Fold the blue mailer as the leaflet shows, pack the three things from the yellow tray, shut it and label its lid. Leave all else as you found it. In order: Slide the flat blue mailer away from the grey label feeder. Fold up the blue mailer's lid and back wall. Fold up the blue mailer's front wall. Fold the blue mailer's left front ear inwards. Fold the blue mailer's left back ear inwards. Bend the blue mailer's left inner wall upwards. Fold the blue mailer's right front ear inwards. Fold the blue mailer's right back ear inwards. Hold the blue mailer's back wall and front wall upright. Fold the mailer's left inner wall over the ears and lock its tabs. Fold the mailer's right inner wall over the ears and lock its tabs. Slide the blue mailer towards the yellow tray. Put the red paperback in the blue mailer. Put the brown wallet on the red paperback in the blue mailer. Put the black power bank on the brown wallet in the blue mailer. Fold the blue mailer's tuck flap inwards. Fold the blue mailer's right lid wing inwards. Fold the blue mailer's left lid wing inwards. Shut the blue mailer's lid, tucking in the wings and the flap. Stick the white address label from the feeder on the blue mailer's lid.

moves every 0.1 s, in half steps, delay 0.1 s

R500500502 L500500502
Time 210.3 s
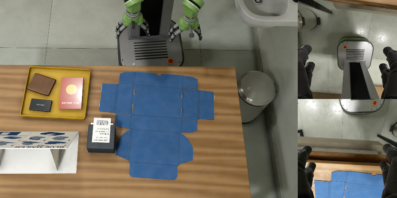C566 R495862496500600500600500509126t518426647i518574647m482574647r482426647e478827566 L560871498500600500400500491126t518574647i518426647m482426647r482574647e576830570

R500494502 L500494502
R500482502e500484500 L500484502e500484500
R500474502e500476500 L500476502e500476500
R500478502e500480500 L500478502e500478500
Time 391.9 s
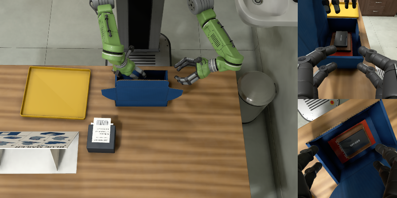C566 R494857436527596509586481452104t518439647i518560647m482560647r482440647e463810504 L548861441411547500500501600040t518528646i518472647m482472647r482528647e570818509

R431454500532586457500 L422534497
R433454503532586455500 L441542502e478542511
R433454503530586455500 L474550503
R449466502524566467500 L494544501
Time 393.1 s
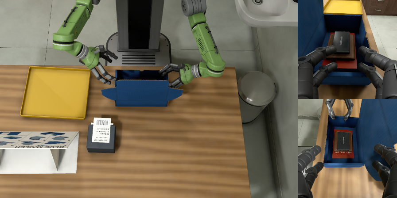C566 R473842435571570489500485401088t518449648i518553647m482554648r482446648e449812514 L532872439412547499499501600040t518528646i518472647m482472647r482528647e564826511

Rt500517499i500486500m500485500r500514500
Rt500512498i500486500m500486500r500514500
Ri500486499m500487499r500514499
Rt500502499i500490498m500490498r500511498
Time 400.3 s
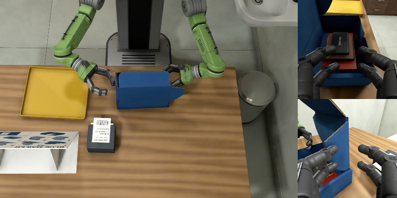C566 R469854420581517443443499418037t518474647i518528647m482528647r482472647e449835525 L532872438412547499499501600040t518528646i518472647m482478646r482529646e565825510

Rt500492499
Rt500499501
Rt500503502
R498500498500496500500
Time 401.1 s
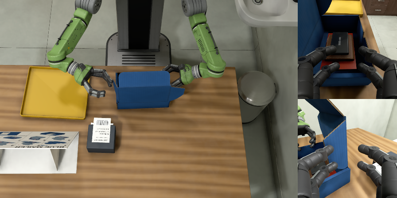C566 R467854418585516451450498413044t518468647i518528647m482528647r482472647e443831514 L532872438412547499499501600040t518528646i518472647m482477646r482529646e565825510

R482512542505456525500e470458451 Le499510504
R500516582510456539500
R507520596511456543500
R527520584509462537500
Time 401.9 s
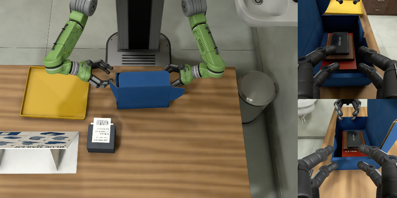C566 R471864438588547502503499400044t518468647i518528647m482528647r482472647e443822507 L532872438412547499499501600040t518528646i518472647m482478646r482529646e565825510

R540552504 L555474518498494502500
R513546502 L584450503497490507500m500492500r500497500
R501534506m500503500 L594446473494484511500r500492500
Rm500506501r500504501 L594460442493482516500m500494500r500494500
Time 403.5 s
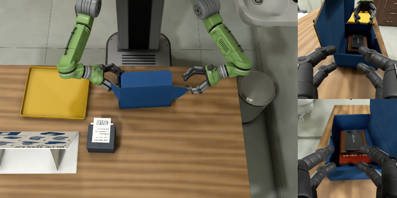C566 R481871437589546503504499400044t518468647i518528647m482525646r482469645e446825507 L558860428408536483483504599040t518528646i518472647m482472646r482528647e578819502

Rm500504502r500506502 L528476394494470522500
Rr500506502 L507478382492464522500
Rm500501502 L475486405495476515500
Rr500506502 L440494447497498507500
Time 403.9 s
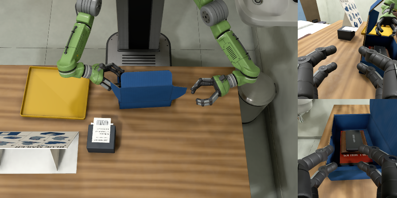C566 R481871438588547502503498400044t518468647i518528647m482528646r482472645e446825507 L566854407409519463462504593040t518528646i518472647m482472646r482528647e584818492

Rm500502502e503522505 L437500492498502500500
L459504529496494499500
L476506552496482501500
L480506561498470502500r500501500
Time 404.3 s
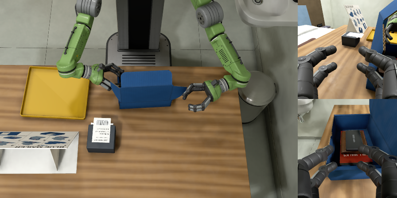C566 R481871437589546503504499400044t518468647i518528647m482527647r482471646e446826507 L556853403409516461461504592040t518528646i518472647m482472646r482527647e579821494

L473504560500466502500r500504500
L460502555500474502500r500506500
L448504543501484504500r500508501
L442506526501492504500r500510501
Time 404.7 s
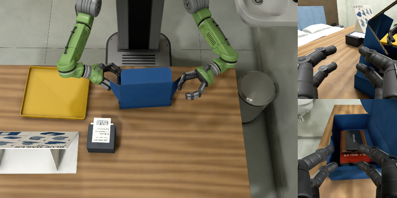C566 R481870438588547503504498400044t518468647i518528647m482528647r482472647e446826507 L553854415419515443443506582040t518528646i518472647m482472646r482526646e566829520

L440506508r500509501
R503540505 L439506492500498500500t500507502r500505501
L456504486t500513503r500497500
L511504492500502500500t500513503r500494499
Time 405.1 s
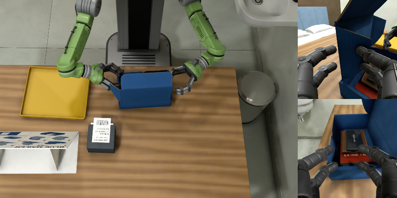C566 R481870438588547502504498400044t518468647i518528647m482528647r482473646e446826507 L540854421423514438438505578037t519525646i518472647m482472646r482535647e560831529

R501536506 L552504494500510500500r500494499
R501524506 L553498481502530500500t499501500
R501510506 L538492466504548497500t499490498r500498500
R500498502m500497498r500497500 L531486459505556495500t500482496
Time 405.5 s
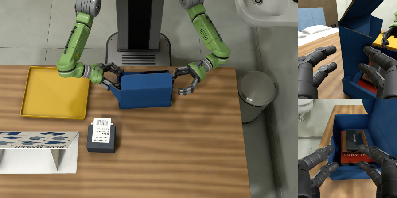C566 R480870438588547503504499400044t518468647i518528647m482530648r482475647e446826508 L545854420417514446446505584049t518537648i518472647m482472646r482529647e564830521

R480484500r500494499 L524484469503546495500t500480494r500499500
R439472500m500496498r500494498 L512486489502524498500t501496499
R404462501r500496499 L501492506t500506502
R392460501m500500501r500500501 Lt500510503
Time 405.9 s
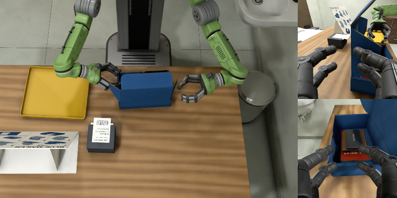C566 R475868437588547503504500400044t518468647i518528647m482527646r482471646e444824508 L550852413405516474474503597030t518518644i518472647m482472646r482528647e576821498

R413468495499502496500m500501501r500502501 L497498507500500498500
R458484492
R491498494500500500500r500502500 L502502498
hold
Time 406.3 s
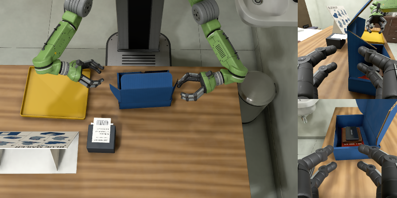C566 R458861436589545502503499400044t518468647i518528647m482527647r482471647e436817502 L550851415405517474475504597039t518527647i518472647m482472646r482528647e576821498

hold
hold
hold
hold
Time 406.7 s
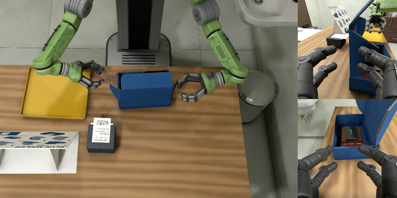C566 R459862436589546502503499400044t518468647i518528647m482527647r482472647e437817502 L550851414405517474475504597040t518527647i518472647m482472646r482528647e576821498

R500500502
hold
R500498502
R492486481498506492500e489506484 Le502498498
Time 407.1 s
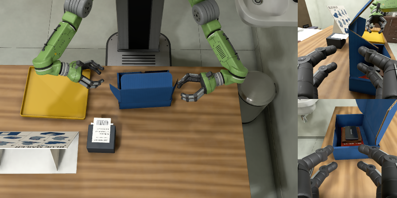C566 R458862436589546502503499400044t518468647i518528647m482527647r482472647e437817502 L550851415405517474475504597040t518527647i518472647m482472646r482528647e576821498

R479470447496512480500 L501498504498500500500
R478462421494520473500
R487464407493526467500
R516472415494522469500 L498500500
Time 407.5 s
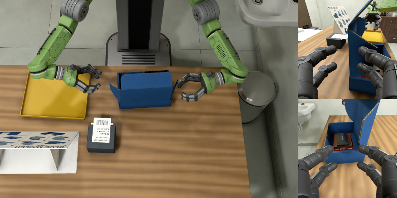C566 R456857428593537497497497400044t518468647i518528647m482527647r482472647e432817495 L550851415405516474475504597040t518527647i518472647m482472646r482528647e577821498

R549478437495512476500
R552486465497506486500
R528492488
hold
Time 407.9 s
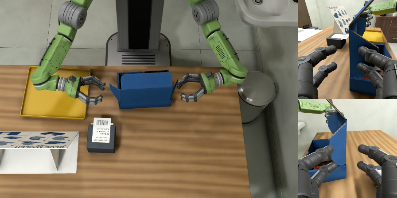C566 R462851411597517485485496401044t518468647i518528647m482527647r482472647e432817488 L550851414405517474475504597040t518527647i518472647m482472646r482528647e576821498

hold
L498498502
hold
hold
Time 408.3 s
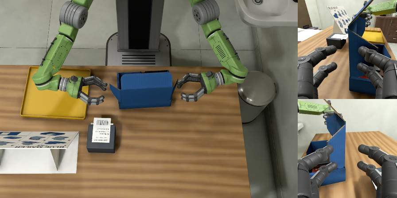C566 R463851410597516484484496401044t518468647i518528647m482527647r482472647e432818488 L550851415405516474475504597040t518527647i518472647m482472646r482528647e576821498

hold
hold
R499500504
hold
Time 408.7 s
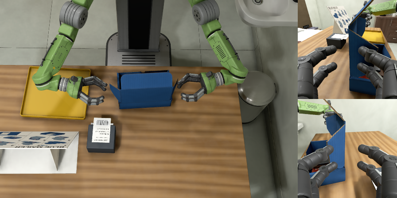C566 R463851410597517484484496401044t518468647i518528647m482527647r482472647e432818488 L550851415405516474475504597040t518527647i518472647m482472646r482528647e576821498

hold
R521498502500494500500 L495498505502504500500
R542498504502488502500 L489498508504506499500
R552498506504486501500 L487498509504508501500
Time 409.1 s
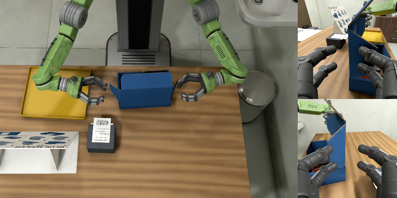C566 R463851411597516484485496401044t518468647i518528647m482527647r482472647e433818488 L550851415405517475475504597040t518527647i518472647m482472646r482528647e576821498

R552498506504486501500 L484500509504510501500t501501500
R550498506500482500500 L469500506498516498500
R548498507494478499500 L456500503493520497500
R543500510488482500500 L454498505489516498500t500502501
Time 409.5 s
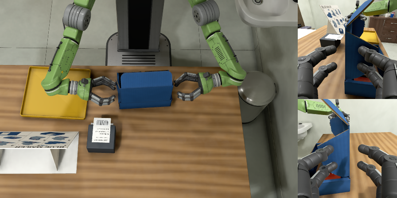C566 R476851412598517497498498400044t518468647i518528647m482527647r482472647e437816483 L545851416403517484484502599039t519527646i518472647m482472646r482528647e576819495

R536500515486490501500 L461500510487512498500t500503501
R522502528486496501500e510508508 L476502523485506499500t499503501e486530519
R508502539484498499500 L489502537484502499500
R499510547471500498500 L495510546471500498500t498500500
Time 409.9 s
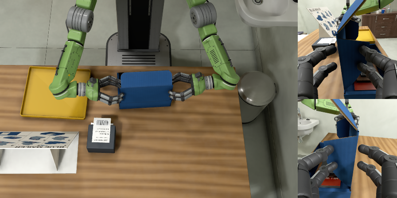C566 R483852414598517505507489401044t518468647i518528647m482527647r482472647e440816483 L538851418402517491493511599041t519529647i518472647m482472646r482528647e573821494

R497516547456500497500 L495516546454500497500t499499500
R499522545448500496500 L495524546448500496500t500497499i500502500
R498528541448500494500i500498500 L496528542448500496500t501496499
R498532539448500494500i500496500 L495532538449500498500t502495499i500505500
